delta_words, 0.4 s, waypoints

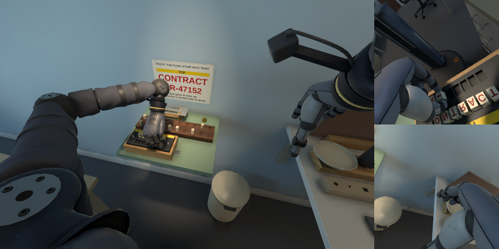R 227 222 217, 0 100 0, 52 0 85, 96, tips 15 -12 123, 21 106 124, 4 106 125, -13 107 122, -28 104 102. L -140 485 404, 0 100 0, 21 0 98, 5, tips 15 -31 124, 16 -59 125, 7 -44 68, -10 -41 60, -22 -40 55. Camera 1350, 0 69 73, 100 0 0

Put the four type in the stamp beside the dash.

L up 19 away 1 ccw 5 open 6t500503500i499494500m500501503r500501503l501501503
